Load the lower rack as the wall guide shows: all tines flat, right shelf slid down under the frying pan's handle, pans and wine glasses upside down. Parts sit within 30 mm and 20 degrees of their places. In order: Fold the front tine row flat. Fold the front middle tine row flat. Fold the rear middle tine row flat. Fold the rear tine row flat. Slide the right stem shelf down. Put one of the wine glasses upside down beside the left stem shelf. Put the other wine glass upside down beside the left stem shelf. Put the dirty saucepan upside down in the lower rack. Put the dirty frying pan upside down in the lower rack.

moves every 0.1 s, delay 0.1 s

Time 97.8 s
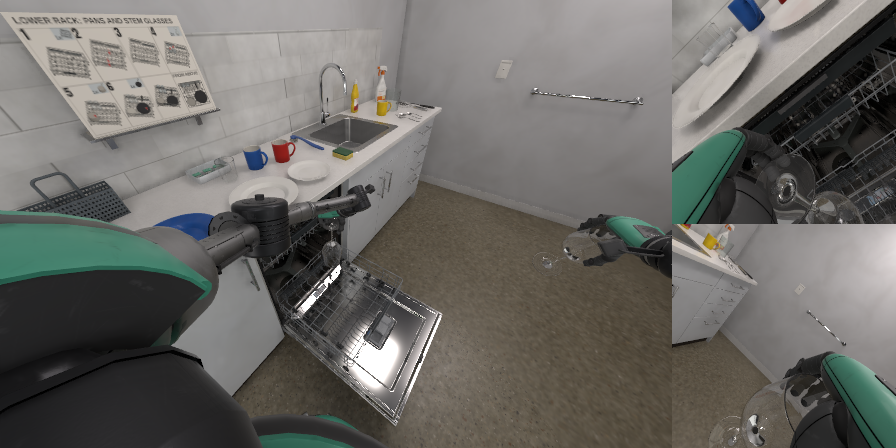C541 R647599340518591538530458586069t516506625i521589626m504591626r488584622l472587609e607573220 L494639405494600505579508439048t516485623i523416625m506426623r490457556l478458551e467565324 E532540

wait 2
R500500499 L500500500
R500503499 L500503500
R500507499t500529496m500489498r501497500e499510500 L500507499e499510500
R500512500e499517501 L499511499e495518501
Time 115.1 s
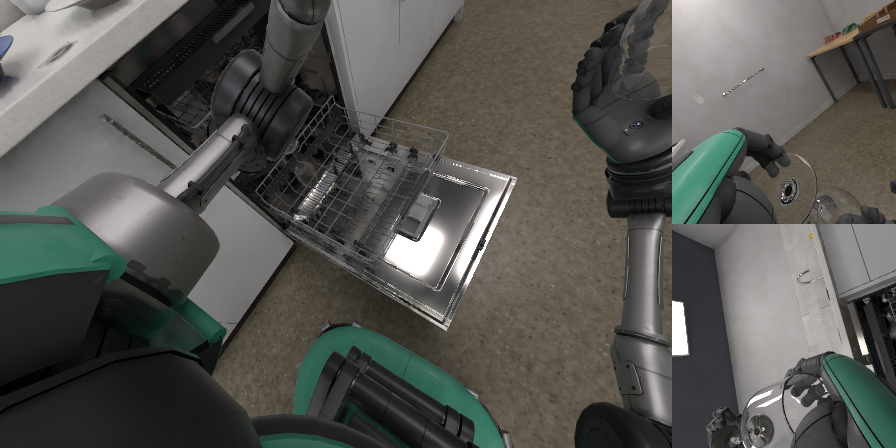C561 R572547312468406488472497596069t515506624i521589626m503590626r487584622l472587609e557590217 L558513308540590517429542444053t515487624i524416625m506422625r490460564l479461557e467540312 E532540

Li499516498m500506499r500500497l501499498
Rt501528497i499485500 Li499516499r500500497l500500498
Lt502484498r500500497l500500498
Rt501526497i499486500m501491499 Li499513499r500499497l500500498
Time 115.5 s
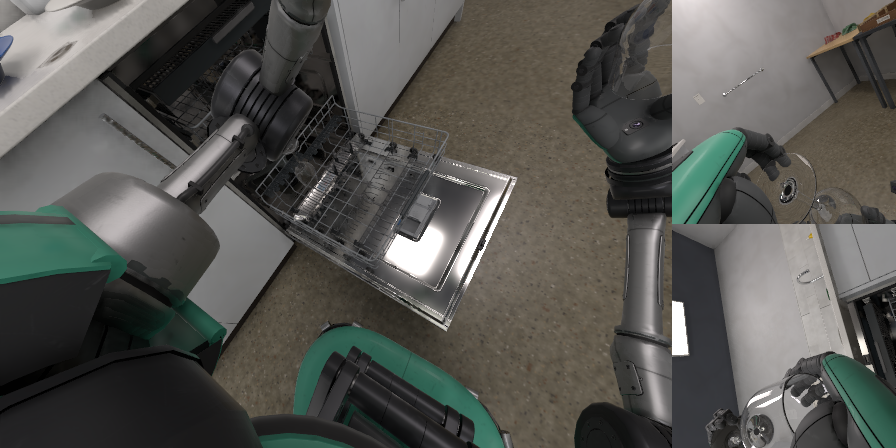C561 R571547312468406488473497596069t515506624i521589626m504590626r488584622l472587609e557591217 L558513308540590517429542444049t515486624i524417625m506425624r490460560l479460554e467541312 E532540

R500500500t500515500i499492500m500495500r500498500
Rt500501500i500499500m500499500r500499500 Lr500499498l500499498
Rt500499500i500501500m500501500r500501500l500501500
Rt500499500i500502500m500502500r500502500l500502500
Rt500499500i500502500m500502500r500503500 Lr499499499l500499499
Rt500498500i500503500m500503500r500503500
Rt500492500i500508500m500507500r500511500l500509497
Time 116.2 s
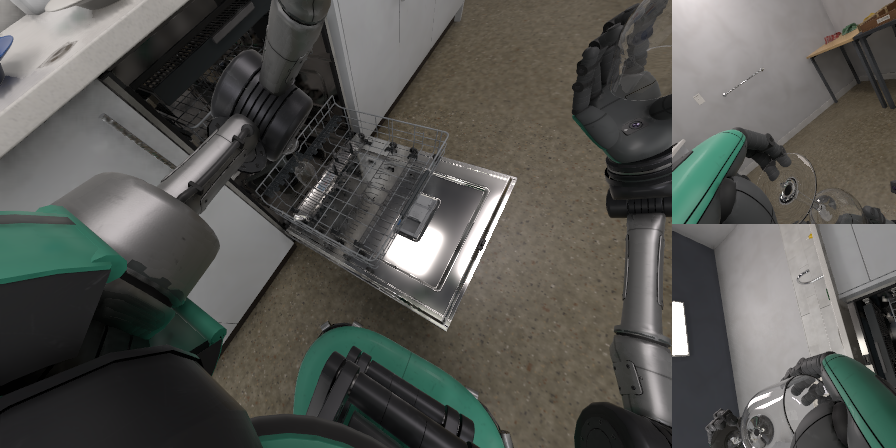C561 R572548312468406488472497596074t515503624i521591626m504593626r487587622l472589609e557590217 L558513308540590517429542444048t515485624i524418625m506425624r490458557l478458551e467541312 E532540

Rt500488500i500509500m500512500r500513499l500511495 Lr500498499
Rt500487499i500508500m500511500r500514499l500511495
Ri500507499l500509496
Rt500497499r500506500l500504498
